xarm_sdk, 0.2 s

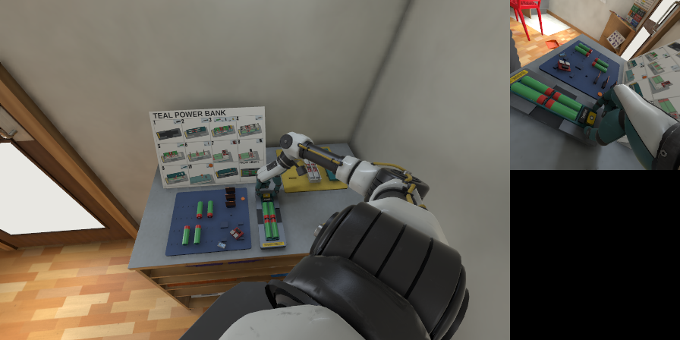R 344 -430 860, -13 15 -98, 65 76 3, 22, tips 15 20 124, 15 72 126, 6 43 71, -10 41 62, -21 39 56. Base. Head -46 48. Camera 48 -63 1523, 46 -48 -75, -71 -70 0
arm.set_servo_cartesian([344.2, -430.4, 859.8, 178.1, -11.2, 139.7])
arm.set_gripper_position(198)
arm.move_thumb(15.0, 20.4, 124.3)
arm.move_index(15.1, 72.5, 125.8)
arm.move_middle(6.3, 43.1, 71.3)
arm.move_ring(-10.2, 41.2, 62.3)
arm.move_little(-21.3, 39.0, 56.2)
base.move(0.0, 0.0, 0.0)
head.move(-45.6, 48.0)

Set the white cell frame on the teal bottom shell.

arm.set_servo_cartesian([344.4, -430.7, 864.7, 178.3, -11.2, 139.1])
arm.set_gripper_position(183)
arm.move_thumb(14.8, 21.6, 124.3)
arm.move_index(15.1, 71.4, 125.8)
arm.move_middle(5.8, 43.8, 73.0)
arm.move_ring(-10.2, 41.1, 64.2)
arm.move_little(-21.3, 39.0, 57.9)
base.move(0.0, -0.1, 0.0)
